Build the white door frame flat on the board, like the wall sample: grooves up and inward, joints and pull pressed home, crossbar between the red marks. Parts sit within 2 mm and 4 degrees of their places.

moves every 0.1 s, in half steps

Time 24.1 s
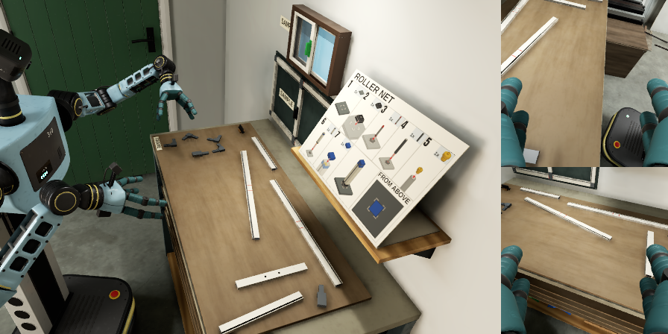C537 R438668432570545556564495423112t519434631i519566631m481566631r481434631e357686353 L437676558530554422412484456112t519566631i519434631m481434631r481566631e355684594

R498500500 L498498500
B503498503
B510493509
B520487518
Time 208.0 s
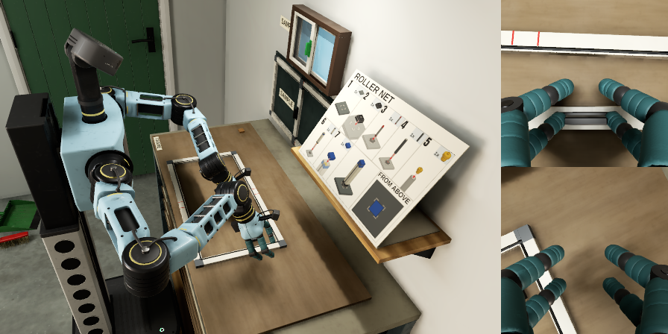C537 R519711430547588495489500401037t519474631i519527631m481527631r481473631e452659369 L502725492547587519535501406016t519518629i519485628m481474628r481529630e445666551

L498518500498500500500t500484493i500524488m500532488r500464485
L498512500t500491496i500515492r500464486
L498504500t500498500i500503499m500530490r500467488
L496500499t500505502i500494503m500521495r500476493
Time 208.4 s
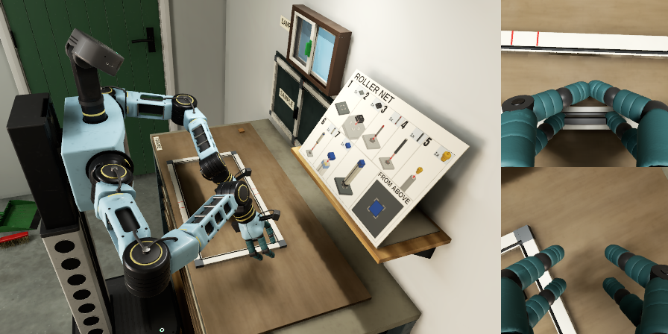C537 R520712430546588495489500401037t519474631i519527631m481527631r481473631e452659369 L502725492546587518535501406000t519510626i519497623m481474629r481529631e445666551

L496498501t500511504i500485506m500511499r500486497
L496496501t500515505i500478507m500502502r500496500
Lt500505502i500492503m500514498r500485497
Lt500490496i500513494m500527491r500472490
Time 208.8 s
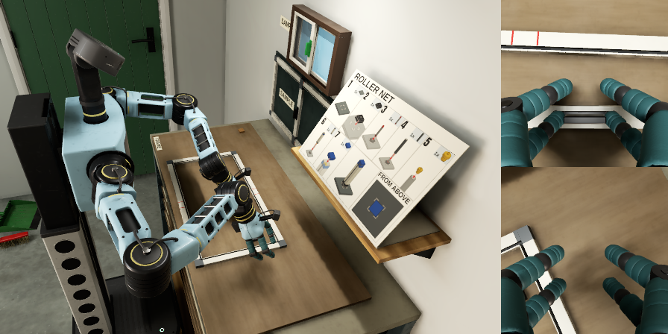C537 R520711430546588495489500401037t519474631i519527631m481527631r481473631e452659369 L502724492546587518535501406022t519521630i519482629m481473631r481528631e445666551

Lt500482492i500525488m500535485r500465485
Lt500486494i500520490
Lt500494497i500509495
Lt500502501i500498501m500527490r500472490
Lt500508503i500489505m500518495r500481495
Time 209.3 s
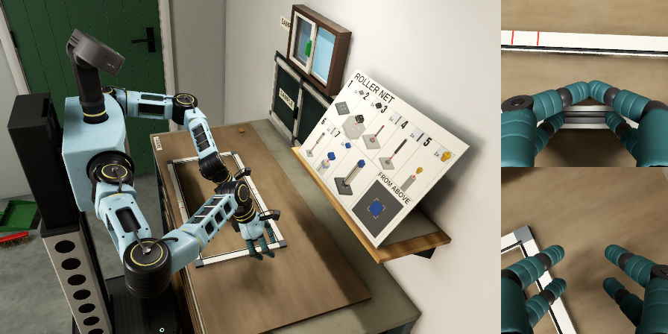C537 R520711430546588495489500401037t519474631i519527631m481527631r481473631e452659369 L502724492547587518535500406000t519510625i519497623m481473631r481528631e445666551

Lt500514505i500481507m500507499r500492499
hold
Lt500498499i500503498m500521493r500478493
Lt500484494i500522490m500533486r500466486
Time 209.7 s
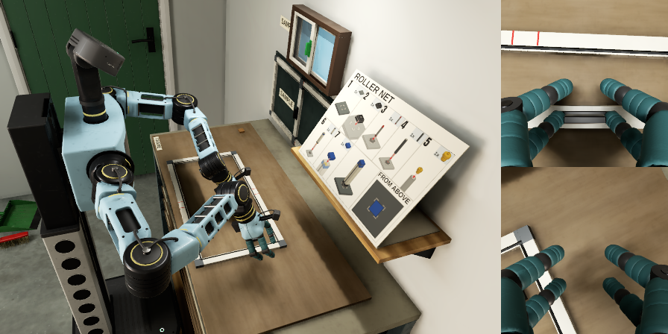C537 R520711430546588495489500401037t519474631i519527631m481527631r481473631e452659369 L502724492547587518535500406022t519521629i519482629m481473631r481528631e445666552

Lt500483493i500524489m500535485r500465485
Lt500490496i500515493
Lt500498500i500503499m500532487r500467487
Lt500505502i500493503m500523492r500476492
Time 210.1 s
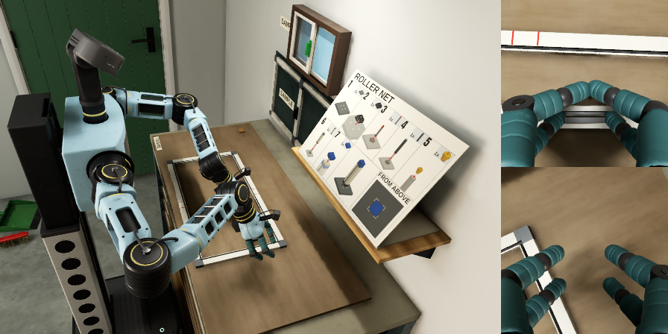C537 R520711430546588495489500401037t519474631i519527631m481527631r481473631e452659369 L502724492547587518535500406000t519510626i519497623m481473631r481528631e445666552

Lt500511504i500485506m500513497r500487497
L498498502t500515504i500478507m500503499r500496499
L498486502t500505501i500493502m500515496r500485496
L498470502500504500500t500490496i500513494m500528490r500472490
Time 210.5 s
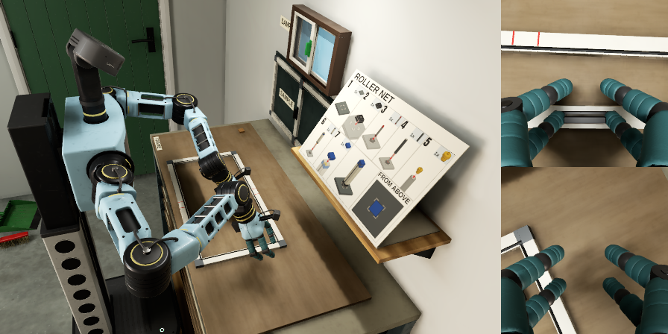C537 R520711430546588495489500401037t519474631i519527631m481527631r481473631e452659369 L502724492547587518535500406022t519521629i519482629m481473631r481528631e445666552

L493462505500514500500t500482493i500525488m500535485r500465485
L486464507500526500500t500486495i500520490
L479474512500542500500t500494498i500509496
L472484516500558500500t500502501i500498501m500526490r500472490
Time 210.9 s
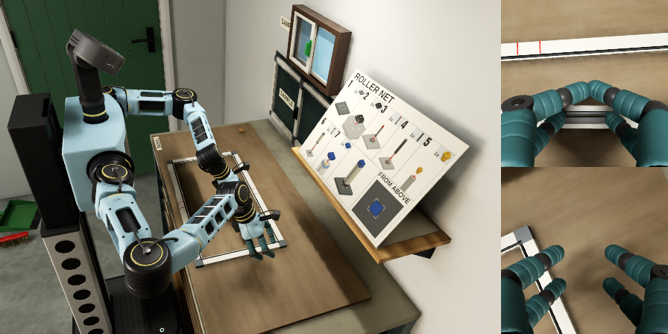C537 R520711430546588495489500401037t519474631i519527631m481527631r481473631e452659369 L501719493548587513525500403000t519509625i519498622m481474630r481528631e444663556

L467490519498568500500t500508503i500489505m500517495r500481495
L465494521498576500500t500514505i500481507m500506499r500492499
L465494521500578500500t500511504m500507499
L465494521500578500500t500498499i500503499m500520494r500478493
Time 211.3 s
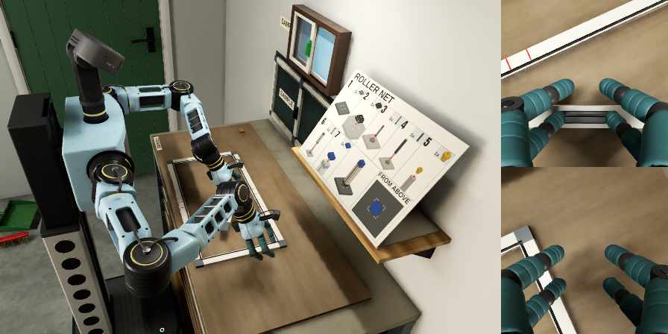C537 R520711430546588495489500401037t519474631i519527631m481527631r481473631e452659369 L495718495549587491481500402024t519522630i519482629m481473631r481529631e440661569

L465492519500578500500t500484493i500522489m500533486r500465485
L465492519500578500500t500483493i500524488m500534485r500464485
L465492519500580500500t500490496i500515492
L467494519500580500500t500498500i500503499m500531487r500467487
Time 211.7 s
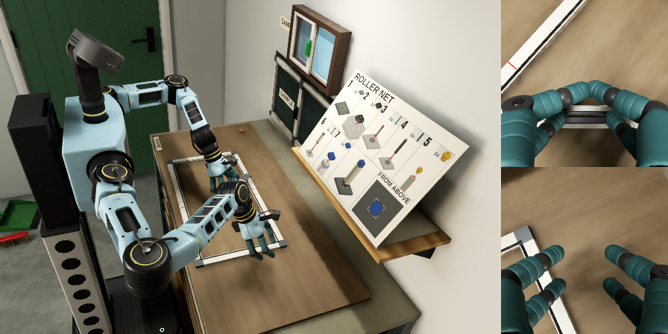C537 R520711430546588495489500401037t519474631i519527631m481527631r481473631e451659369 L490717498541587472443501418000t519509625i519498622m481474631r481528631e433660580

L467496519498580500500t500505502i500494503m500522493r500476492
L467502519498578502500t500511504i500485506m500512497r500487497
L469512518498574502500t500515505i500478507m500502500r500496499
L472524516500568500500t500505502i500492503m500514497r500484496
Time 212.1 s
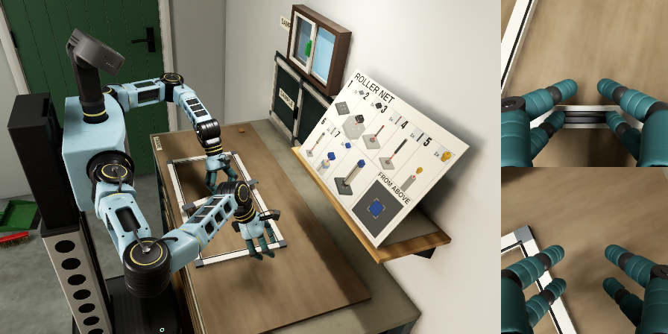C537 R520711430546588495489500401037t519474631i519527631m481527631r481473631e451659369 L485718500526587457415500448023t519521630i519482629m481473631r481529631e428661586

L477524513500554500500t500490496i500513494m500527490r500471489
L483518511500540500500t500482492i500525488m500535485r500464485
L489508506500524500500t500486494i500520490
L493502503t500495498i500509496
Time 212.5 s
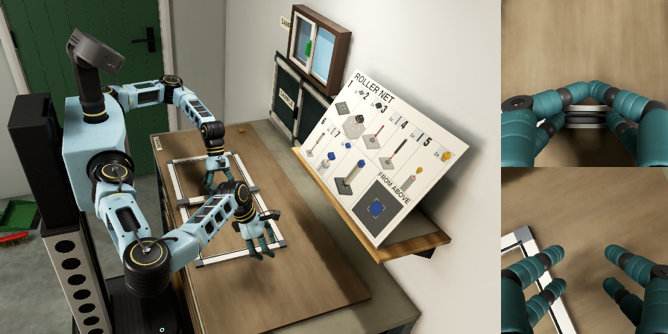C537 R520711430546588495489500401037t519474631i519527631m481527631r481473631e451659369 L482721501516587453405500468000t519509625i519498622m481474631r481528631e427664587

Lt500502501i500498501m500527490r500472490
Lt500508503i500489505m500517495r500481495
Lt500514505i500481507m500506499r500492499
Lt500511504m500507499r500492498
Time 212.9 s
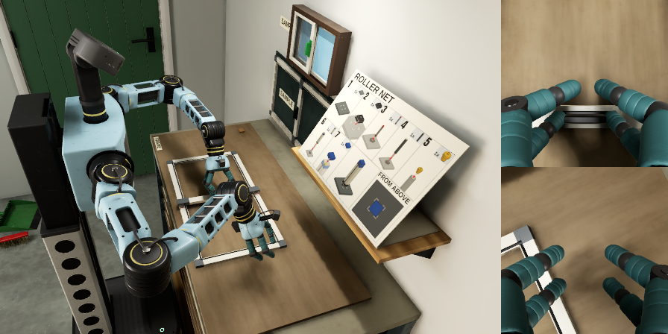C537 R520711430546588495489500401037t519474631i519527631m481527631r481473631e451659369 L482721501516587453405500469018t519519629i519486628m481473631r481529631e427664587

Lt500498499i500503499m500521494r500478493
Lt500484494i500522490m500533486r500465486
Lt500483493i500524488m500534485r500465485
Lt500490496i500515492m500534485
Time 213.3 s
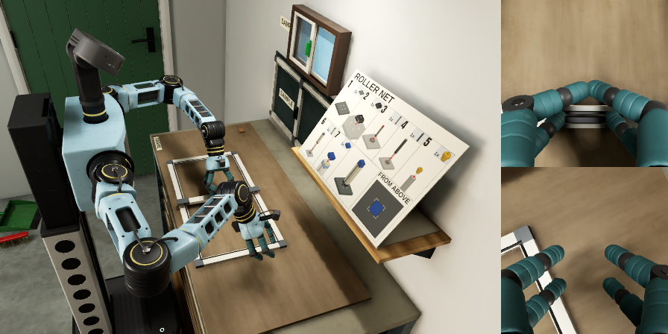C537 R520711430546588495489500401037t519474631i519527631m481527631r481473631e451659369 L482721501516587453405500469000t519509625i519498623m481474631r481529631e427664587

Lt500497499i500506497
Lt500503501i500496502m500525491r500473491
L497500503500498500500t500509503i500487505m500515496r500483495
L497504503t500515505i500479507m500504499r500494499
L497508503t500507502i500491503m500514496r500484496
L498512502t500492497i500510495m500527490r500471490
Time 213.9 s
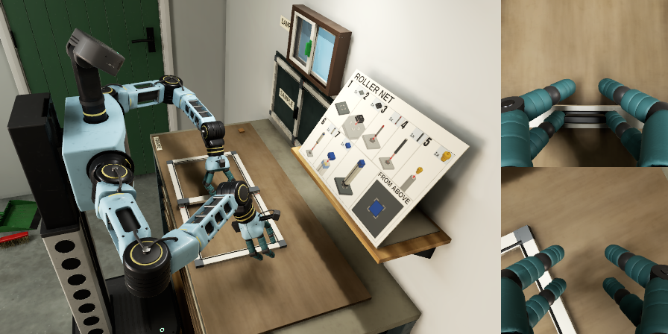C537 R520711430546588495489500401037t519474631i519527631m481527631r481473631e451659369 L482721502516587453405500468022t519521630i519483629m481473631r481529631e426664588

L498514502t500483493i500523489m500534485r500464485
L498514502
L498514502t500494498i500510496
L498512502t500502502i500498502m500526491r500472490
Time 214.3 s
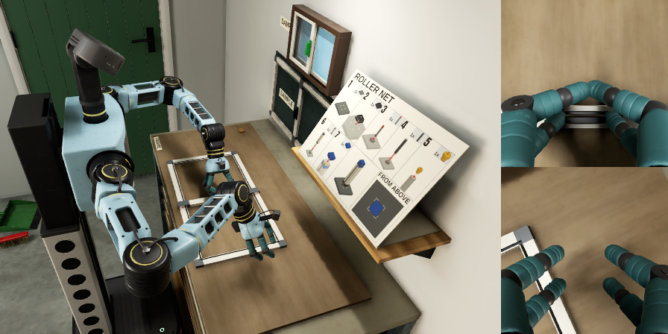C537 R520711430546588495489500401037t519474631i519527631m481527631r481473631e451659369 L482723502516587453405500468000t519509625i519498622m481474630r481528631e426665587

Lt500508504i500489505m500517496r500481495
Lt500514504i500481507m500506499r500492498
Lt500511503m500507499
Lt500497498i500503498m500521493r500478493
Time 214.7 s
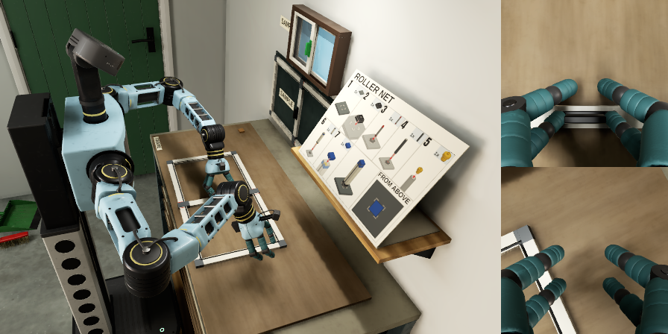C537 R519711430546588495489500401037t519474631i519527631m481527631r481473631e451659369 L482724502516587453405500468022t519521630i519483629m481473631r481529631e426666587

Lt499484494i500522489m500533486r500466486
Lt499484493i500524488m500534485r500464485
Lt500491496i500514493
Lt500499500i500502499m500531488r500467487
Lt500505502i500493503m500521493r500476492
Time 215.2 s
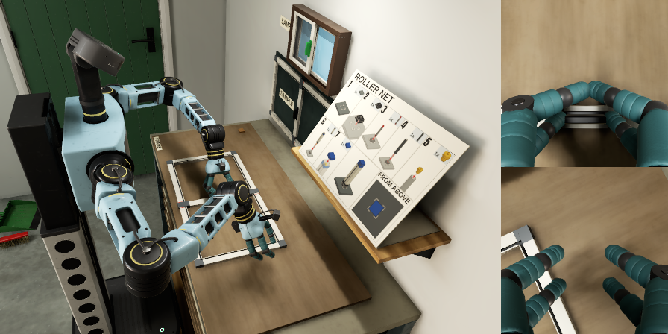C537 R520711430546588495489500401037t519474631i519527631m481527631r481473631e452659369 L482724502516587453405500468000t519510625i519498622m481474630r481529631e426666587

Lt500511504i500485506m500511497r500486496
Lt500513504i500482507m500507499r500491498
L498498502t500517504i500478506m500499501r500499500
Lt500523503i500472504m500485501r500513501
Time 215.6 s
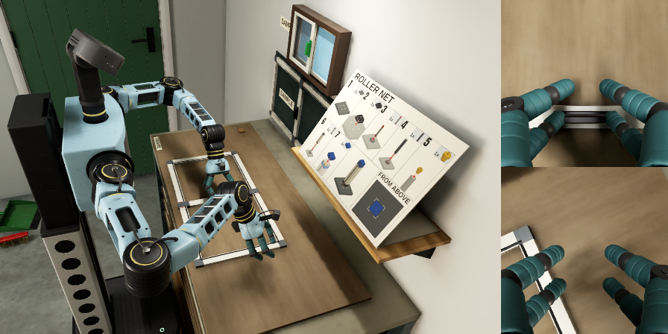C537 R519711430546588495489500401037t519474631i519527631m481527631r481473631e452659369 L482724502516587453405500468027t518524630i519480629m481472631r481529631e426666587

Lt500526501i500470502m500478500r500521500
Lt500520500i500477500m500479500r500520500
hold
hold
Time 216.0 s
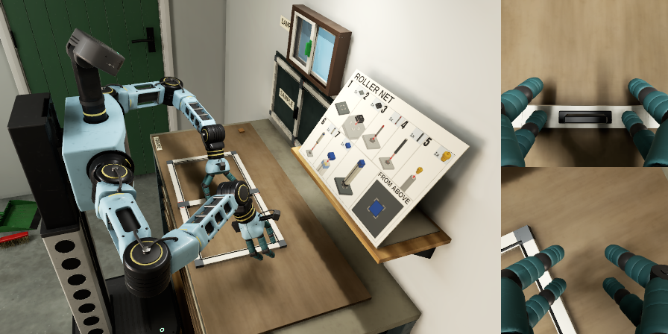C537 R520711430546588495489500401037t519474631i519527631m481527631r481473631e452659369 L482724502516587453405500468081t518550631i519452631m481452631r481549632e426666587

hold
hold
L497482503500498500500
L496464509500496500500
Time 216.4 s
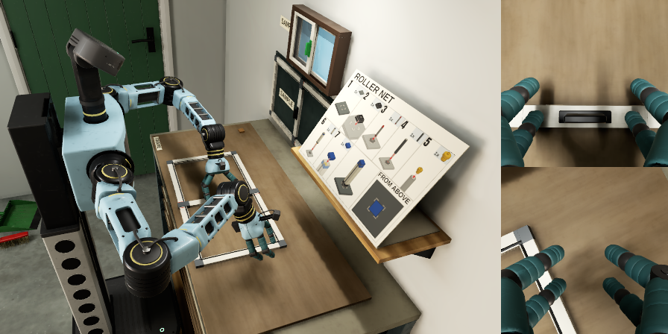C537 R520711430546588495489500401037t519474631i519527631m481527631r481473631e451659369 L482723502516587453405500467084t518551631i519450631m481449631r481551631e426666587

L489454530502486500500
L483456558504474501500
L472460596507458504500e436462557
L466462628511446507500e415458567
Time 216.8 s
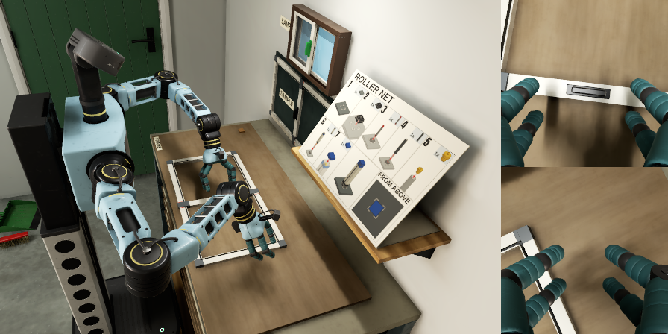C537 R520711430546588495489500401037t519474631i519527631m481527631r481473631e451659369 L480717511522588458411500454084t518551631i519450631m481449631r481551631e421662593

L461460649512436509500
L457460658512430509500
L455458664512428511500
L455460666511426513500
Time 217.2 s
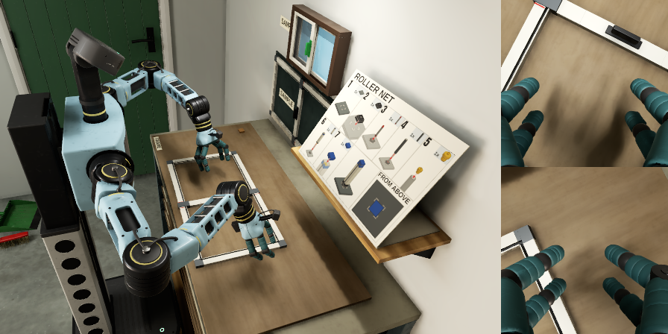C537 R519711430546588495489500401037t519474631i519527631m481527631r481473631e451659369 L474710536531591473434500425084t518551631i519450631m481449631r481551631e404656603

L456458669509426514500
L459460667509426514500
L461462657507430514500
L462466641507438514500
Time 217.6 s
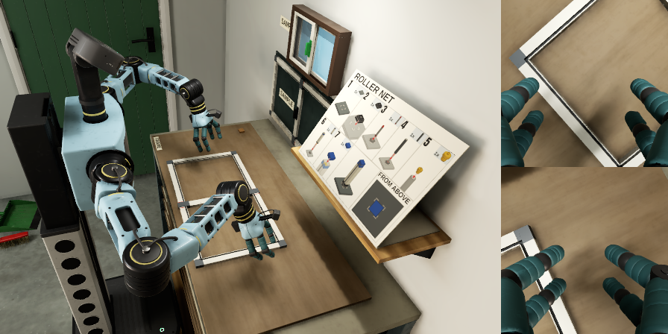C537 R519711430546588495489500401037t519474631i519527631m481527631r481473631e452659369 L468704561532594488467499406084t518551631i519450631m481449631r481551631e387654608

L471472612506450511500
L478480581504464509500
L488488546
L493494523
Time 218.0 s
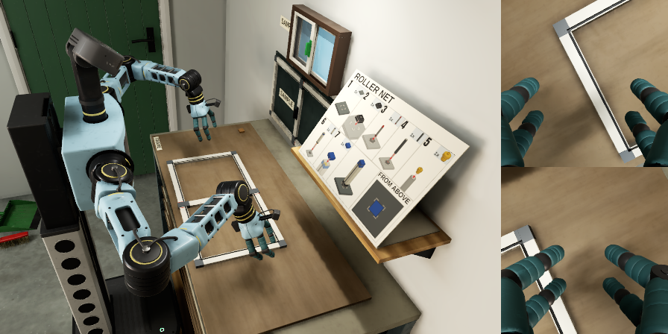C537 R519711430546588495489500401037t519474631i519527631m481527631r481473631e452659369 L464701574529596495485500401084t518551631i519450631m481449631r481551631e379654608

hold
L498498502500498500500
hold
hold
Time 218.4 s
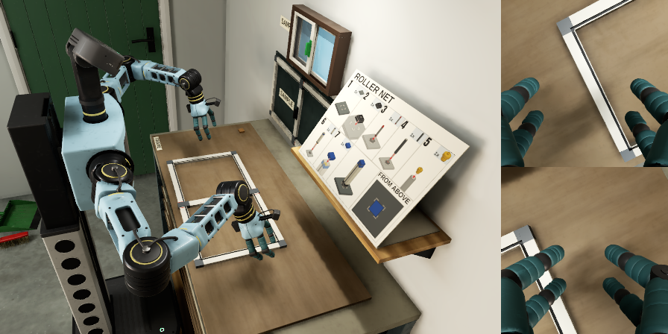C537 R519711430546588495489500401037t519474631i519527631m481527631r481473631e452659369 L464701575529596496486500401084t518551631i519450631m481449631r481551631e379654608

hold
hold
hold
hold
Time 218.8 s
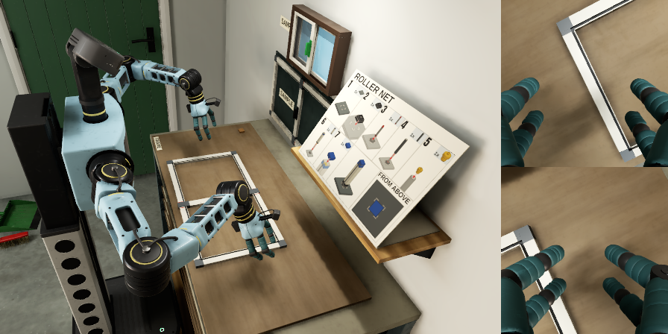C537 R519711430546588495489500401037t519474631i519527631m481527631r481473631e452659369 L464701575529596496486500401084t518551631i519450631m481449631r481551631e379654608

hold
hold
hold
hold
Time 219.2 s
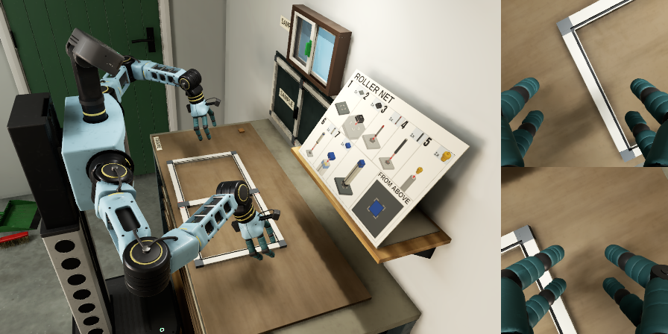C537 R519711430546588495489500401037t519474631i519527631m481527631r481473631e452659369 L464701575529596496486500401084t518551631i519450631m481449631r481551631e379654608

done
